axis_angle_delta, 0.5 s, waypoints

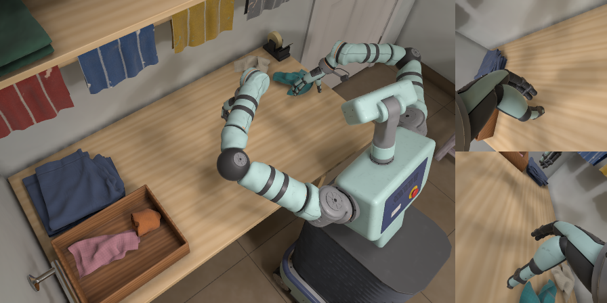R 500 -162 952, 0 0 -100, 56 83 0, 81, tips 13 -10 103, 18 89 104, 4 90 105. L 558 170 1012, -18 -15 -97, -73 -64 24, 24, tips 13 -21 104, 17 -57 105, 4 -58 105. Base. Camera -36 778 2052, 40 -39 -83, -68 -74 2

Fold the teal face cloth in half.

right position: -0.1 0.1 0.0; rotation: -0.74 0.25 0.63 0.5; thumb: 0.0 -0.1 0.0; middle: 0.0 0.0 0.0
left position: 0.0 0.2 0.0; rotation: -0.99 -0.11 0.10 0.2; gripper: 2.4; thumb: 0.0 0.0 0.0; index: 0.0 -0.1 0.0; middle: 0.0 0.0 0.0
base: -0.8 -8.2 -5.1
